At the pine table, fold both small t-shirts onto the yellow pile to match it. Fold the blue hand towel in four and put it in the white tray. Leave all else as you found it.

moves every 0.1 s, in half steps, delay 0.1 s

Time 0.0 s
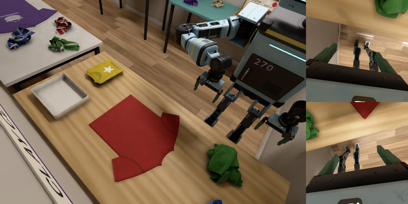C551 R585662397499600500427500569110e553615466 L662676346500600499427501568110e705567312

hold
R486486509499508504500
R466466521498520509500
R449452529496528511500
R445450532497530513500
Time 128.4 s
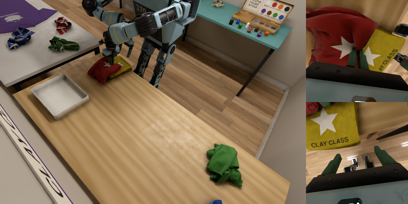C551 R458699526474593473429500570096e400632561 L441699490495600495568508573007e499604457

hold
hold
hold
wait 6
R509506492500500502500 L502506498503500495500
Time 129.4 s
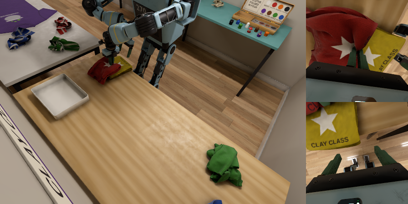C551 R458699526474593473429500570096e400632561 L441698490495600495568507573007e499604457

R519510482498500502500 L502502500508500490500
R524512479 L502502500512500489500
R524512479498500502500 L502500502512500489500
R526512478498500502500 L502498502510500490500
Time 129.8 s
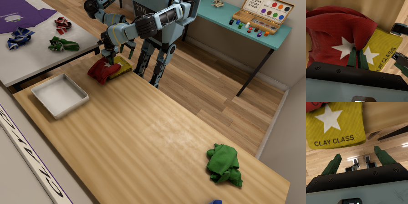C551 R463701522472592473429500570096e405634556 L441698490502600502568497573007e500606457

R526512478496500503500 L502496502510500488500
R524512479 L503496504512500487500
R523512481498500500500 L503496504512502489500
R525512481498500500500 L503496504512502489500
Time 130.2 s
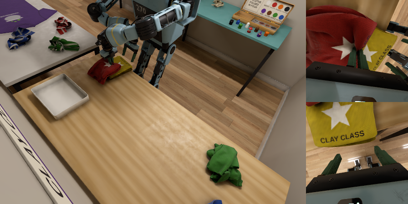C551 R468704517471591471429500571096e411637551 L442697490510599510568486572007e500608457

R523510481498500502500 L503494504512500489500
R514506487
hold
hold
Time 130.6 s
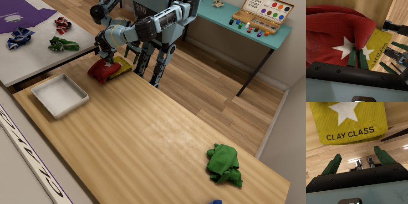C551 R471705514470591470429500571096e415639549 L442696491514598515567479571007e500610457

R500500502
hold
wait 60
R494500493498500500500
R487500486496500503500
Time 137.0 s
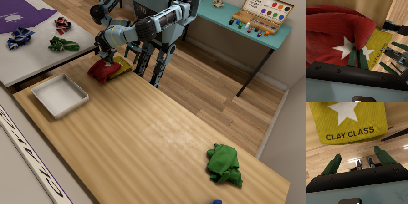C551 R471705514470591470429500571096e415638549 L442696491514598515567480571007e500610458

R484500483496500503500
R484500483496500503500
R485498485496500503500 L500500500502500500500
R485500489497500505500 L500500500504500497500
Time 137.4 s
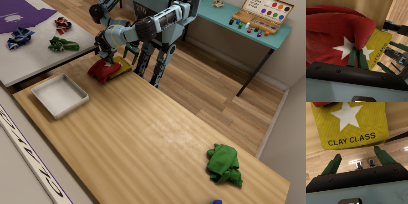C551 R468705511468589468429500571096e414637549 L442696491514598515567480571007e500610457

R486500491497500505500
R485500489496500503500 L500500500502500498500
R485500489496500503500 L502498500504500497500
R483502489496500503500 L502500500504500497500
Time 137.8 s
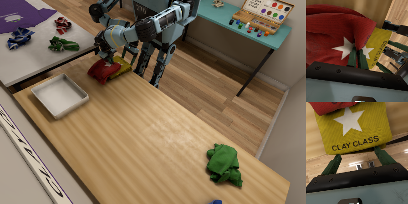C551 R465705509466588466429500571096e413636549 L442696491516597516567477571007e499610458

R481502486495498505500 L500502500504500497500
R480502484
R478506484495500503500 L500500498502500498500
R476506482493500504500 L500500498504500497500e496496503
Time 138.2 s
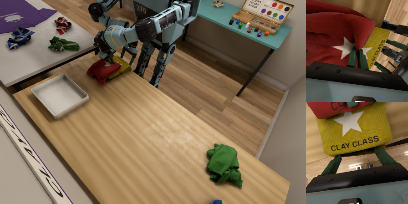C551 R463704507464586465429499571096e412635548 L442696491517597518566475571007e499611458

R476508480493498504500 L500502498503500495500
R473510479493498504500 L500502498503500495500
R473512479
R474514481495498503500 L498502498504500497500
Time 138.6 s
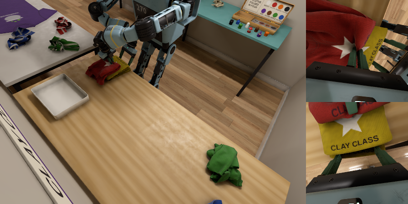C551 R460704505461584463430499571096e412634548 L442695491519596520566472570007e499611459

R471514479493498504500 L498502498504500497500
R474514483492498502500 L500502500504500497500
R474514483494500501500 L500500498504500497500
R474514485495502503500
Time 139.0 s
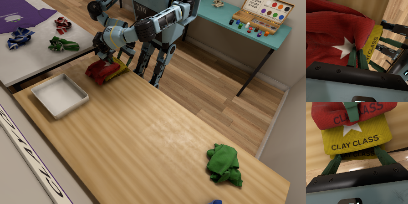C551 R457703502460582459428499570096e410632549 L442695490521595522565470570007e499612459

R472514485495504503500 L500502498504500497500
R472516485495504503500
R472516483495502503500 L498500498504500497500
R474516485 L496498499
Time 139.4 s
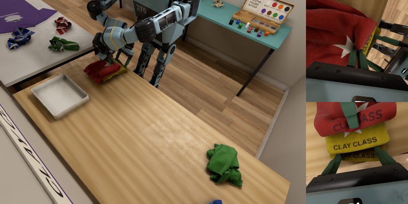C551 R454703500457580458429499570096e410631549 L443695490522595524565468569006e498613459

R480516490 L496500499502500498500
R485516495498502500500
L500500498
hold
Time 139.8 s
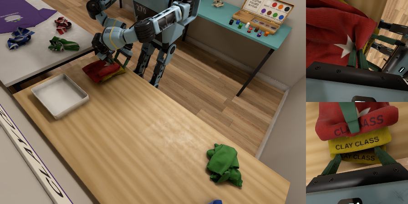C551 R452703498457578456428500570097e410631549 L442695490523594525564466569006e498613460

hold
hold
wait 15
R494508501502504498500
R498500502503504495500
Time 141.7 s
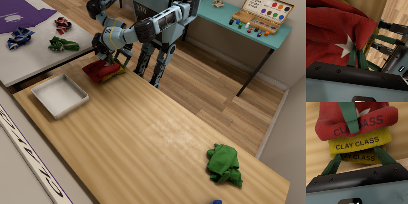C551 R452703498457579456428500570097e410631549 L443695490523594525564466569006e498613460

R501490504505502495500
R507482507505502495500 L500500500
R513480514507500493500 L502502502495500503500
R515482522510500490500 L505506503491500508500
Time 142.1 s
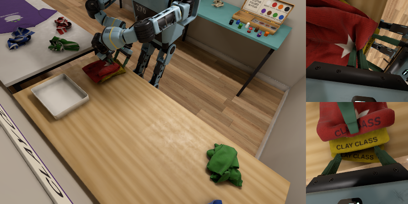C551 R453700500460582459429500570096e408629549 L442695490522595523565468569006e498612459

R513484526512500489500 L505506505490500510500
R516484527512500489500 L505508505489500508500
R516482527512500487500 L505508505489500508500
R515482525512500487500 L505506505491500508500
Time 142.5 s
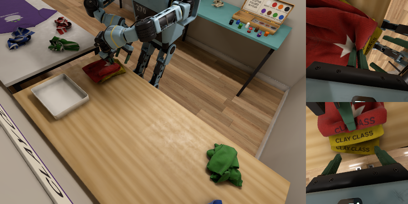C551 R456696506467588467429500570096e406627551 L443697491515598516567478571007e500610457

R513482526512500489500 L505504505492500510500
R515482525512500489500 L505506505490500510505
R511484524512502489500 L505506505489500508500
R506484521512502487500 L505504505489500508511e498482498
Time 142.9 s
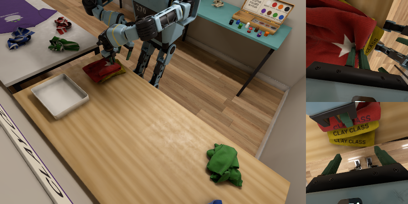C551 R459692511475593475429500570096e403625553 L444697492508599508568488572012e500607456

R502484520512500487500 L507502505489500508500
R500482520512500487500 L506502507492500510508
R496480519512500489500 L506500507493500507500
R492480520512500489500 L507500505495500503508
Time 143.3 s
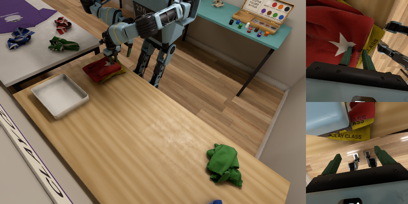C551 R459688515483597483429500570096e399623556 L445697493502600502568497573031e500604456

R488478521512500489500 L506500507496500503500
R488478519510500490500 L505500505
R492486510507500493500 L505498503498500502500
R495496505 L502492500
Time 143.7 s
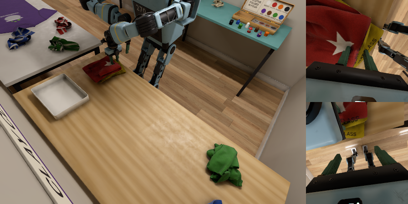C551 R457684519490599490429500570096e395620561 L446697494500600500568500573039e500603456

R491494506504500497500 L500480500
R486486511505500495500 L500470498
R480480512505500495500 L500466498e504474497
R480482512505500495500 L500466498
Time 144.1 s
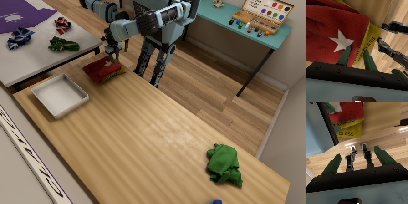C551 R454681521493600493429500570096e393618564 L446690494499600499568501573039e501599455

R480482512505500495500 L500468498
R482482512505500495500 L498468492500500498508
R485486507505500497500 L499464474
R489490504504500497500 L501462455500500500516
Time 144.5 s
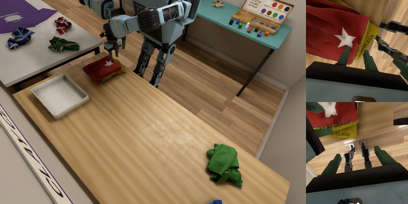C551 R451678523497600496429500570096e390615569 L446684492500600499568500573047e503594454

R490492500 L501462443
R490492500502500500500 L501464443502500500509
R490494502502500500500 L501462443e529476482
R490494502502500498500 L501462445500500500509
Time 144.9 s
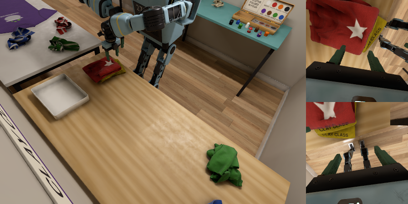C551 R448676523497600498429500570096e389614571 L446676479500600500568500573064e510590449

R490492502502500498500 L501462445
R490492500502500498500 L501462443500500500508
R490494500 L501462443
R490494500502500500500 L501462443500500500509
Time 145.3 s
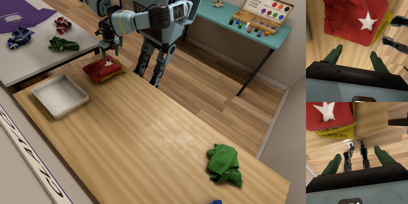C551 R446674524499600498429500570096e388613573 L447668467500600500569500573081e516586446

R490492502504500499500 L499462443
R492492502 L499466447
R494494501 L501478467
R498498500500500498500 Le502490502
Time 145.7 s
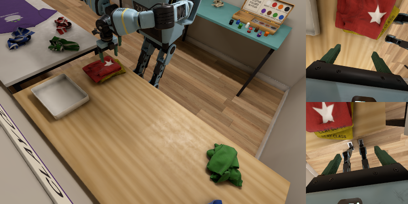C551 R445673524499600500429499570096e387612574 L447661457500600500568500573090e520585444

hold
L498500500
B501500500
B510500500
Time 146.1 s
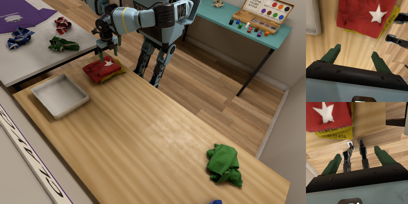C551 R444673524500600500429500570096e387612575 L447660457500600500568500573090e519584444

B525500500
L495502495500500500500 B537500500
L492506491 B539500501
B531500501
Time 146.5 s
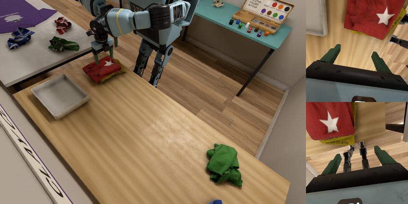C551 R435673514500600500429500570096e378612565 L437661447500600500568500573090e511584435

B515500500
hold
hold
hold
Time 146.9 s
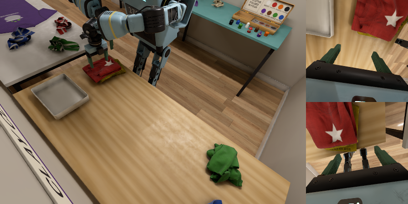C551 R433673512500600500429500570096e375612562 L436660445500600500568500573090e508584432

hold
hold
R500500500
hold
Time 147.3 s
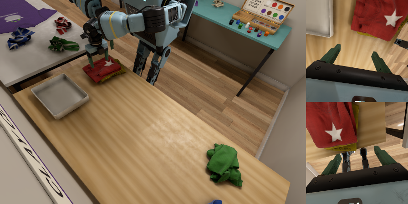C551 R433673512500600500429500570096e375612562 L435660444500600500568500573090e508584432

hold
hold
R506504501 L490506502500486500500
R513508503 L482512504500474500500
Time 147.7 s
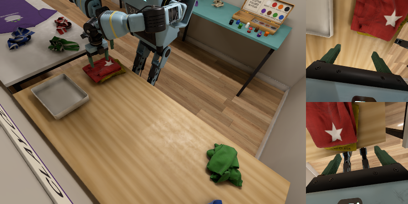C551 R433673512500600500429500570096e376612562 L435661444500600500565500576090e508584432

R515512505498500500500 L481516506500468500500
R513512505 L480514504500468500500
R515510503498498502500 L480514504500468500500
R515510503 L480514504500468500500
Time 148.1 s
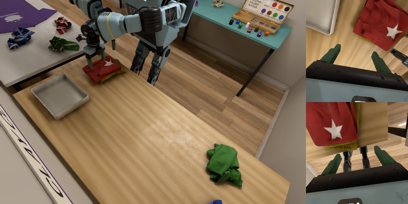C551 R437675513499600499429500570096e377614560 L430664445500600500546500589090e503586434

R515510505 L480514504500468500500e476504513
R515510505 L478514504500468500500e477504515
R515510505498500500500 L479514506500468500500e478506515
R515512503 L479514506500468500503
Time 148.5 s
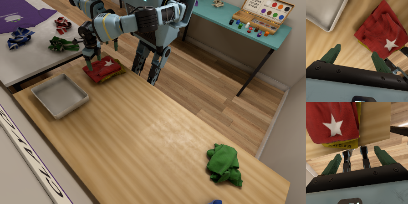C551 R440678514499600498428501570096e378615558 L425667447500600500520500598090e499587437

R515512505 L480516504500468500500
R513510503500500502500 L480516504500468500500
R513510503498500502500 L480514504500468500500
R515512503 L480514504500468500500
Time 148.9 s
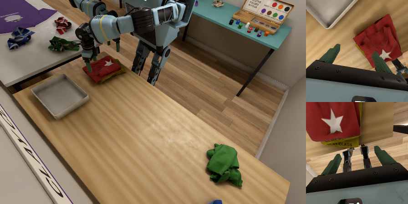C551 R443680514498600498428500570096e379618556 L422670447500600500499500600093e494590440

R515510503498498500500 L479514506500468500500
R515510505 L479514506500468500500
R515510505 L480514504500468500500e479506517
R515510505498500502500 L480514504500468500500
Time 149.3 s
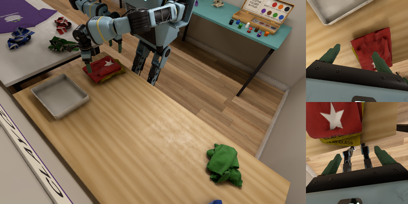C551 R446682515498600497428500569096e381620554 L417673449500600500475500597093e490593443

R515510503 L478514504500468500500
R515510503 L480514504500468500503
R513512503 L480516504500468500500
R515512505500498500500 L478514504500468500500
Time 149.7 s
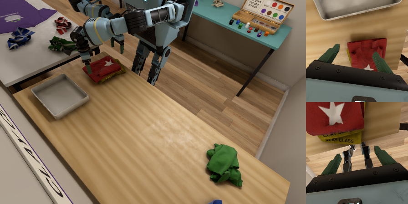C551 R449685516496600496428500569096e383622552 L413676449500600500452500588096e486596447

R515510505498498500500 L479514506500468500500
R515510503 L480514504500468500500
R515510503498500502500 L480514504500468500500
R515514503 L481518506500470500500
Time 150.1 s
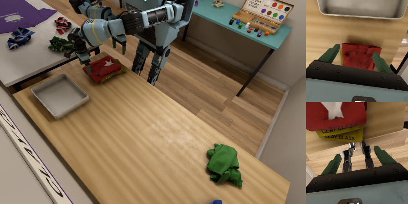C551 R453687517496600495427500568096e385625550 L409679450500600500433500574096e482600451

R518524496 L487524505500482500500e484514520
R520536488 L495534505
R523542481 L496538503
R523542481 L496538503
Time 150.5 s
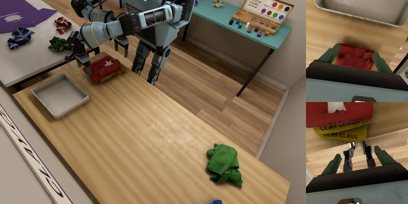C551 R457694515495600495427500568096e389630546 L407686451500600500427500568096e479604455

R523542483 L497538505
R521540483 L499538504
R512530489 L498536502
R505520495 L500532502
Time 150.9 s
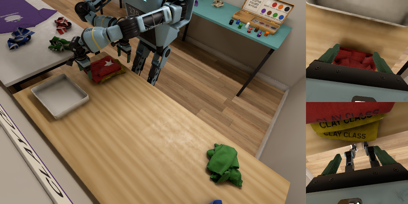C551 R461702511495600495427500568096e394635544 L406694452500600500427500569096e478610457

R502514498 L500532502
R500514498 L500532500
R500514500 L500532500
R500514498 L500530502
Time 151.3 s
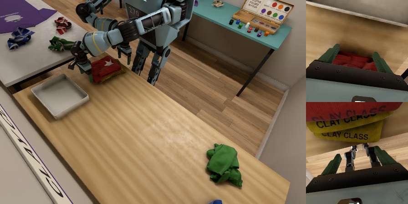C551 R461705511495600495427500568096e394636544 L406701452500600500427500569096e477616460

R500514498 L500530502
R500514498 L502530500
L500518500
hold
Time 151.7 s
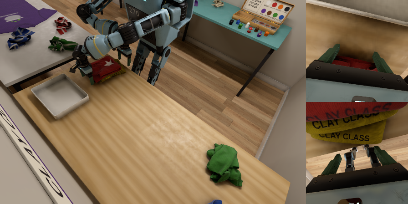C551 R461708511495600495427500568096e395637544 L407707453500600500427500569096e476620463

R500500500
hold
hold
R499500496
R498500492
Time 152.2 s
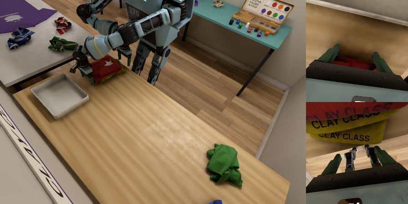C551 R461708511495600495427500568096e395637544 L407706453500600500427500569096e476620463

R498500490
R496500489
R494500489
R492498489
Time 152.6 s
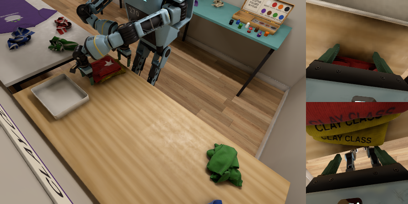C551 R460708508495600495427500568096e395637543 L407706453500600500427500569096e476620463

R490500490
R490500490
R492500489 L500502500500498500497
R492500491 L500502500500498500496
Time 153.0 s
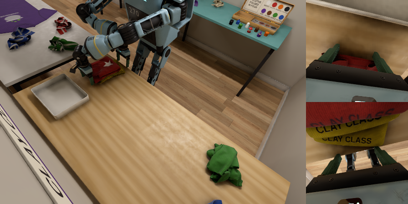C551 R458708506495600495427500569096e394636543 L407706453500600500427500569096e476620463

R492500491 L500500500500500500510
R490500490 L500500500500500500503
R492502489
R492502489
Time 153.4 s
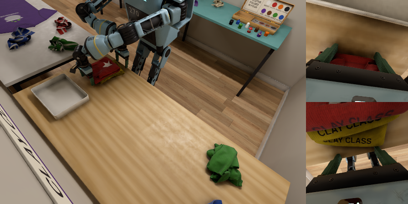C551 R456708505495600495427500569096e394635544 L407706453500600500427500568106e476620463

R490500490
R490500490
R490500490
R492500489
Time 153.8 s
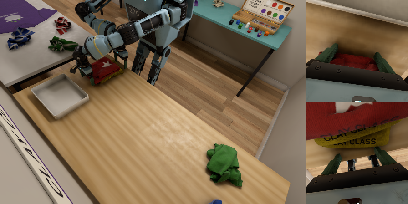C551 R455708502495600495427500569096e393634544 L407706453500600500427500568096e476620463

R492500489
R490500492
R490500492
R490502490
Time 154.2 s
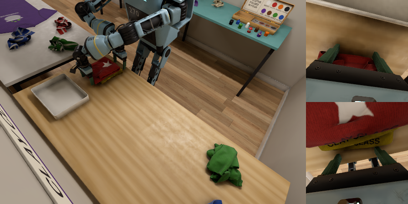C551 R453708501495600495427500569096e393633544 L407707453500600500427500568096e476620463

R492502489
R492500489
hold
R498500498
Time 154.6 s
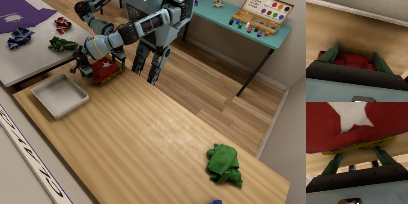C551 R451708498495600495427500569096e393633543 L407707453500600500427500568096e476620463

hold
hold
hold
L502500502
L505500505
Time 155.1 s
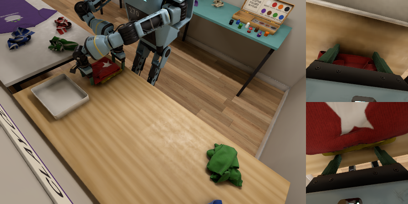C551 R451708498495600495427500569096e393633544 L407707453500600500427500568096e477620463

L505500505
L505500505
L505500505
L505500505e501488494
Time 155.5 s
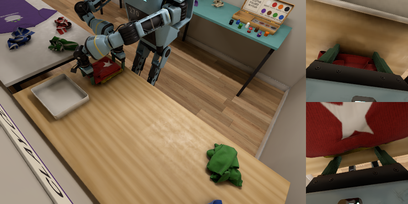C551 R451708498495600495427500569096e393633544 L408706454500600500427500568096e477619461

hold
hold
hold
hold
R505498505 L493498493
